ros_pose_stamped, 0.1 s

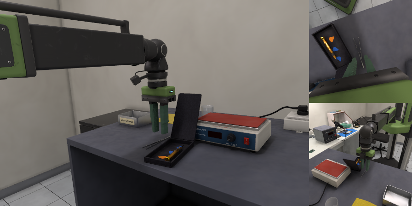R 580 591 45, 0 0 -100, -66 75 0, 28. Camera 511 -106 264, 8 98 -18, 99 -9 -6
pose: {position: {x: 0.5796, y: 0.5906, z: 0.0454}, orientation: {x: -0.354, y: 0.935, z: 0.000, w: 0.000}}
gripper: {position: 0.0285}

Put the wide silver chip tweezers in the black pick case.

pose: {position: {x: 0.5795, y: 0.5908, z: 0.0253}, orientation: {x: -0.354, y: 0.935, z: 0.000, w: 0.000}}
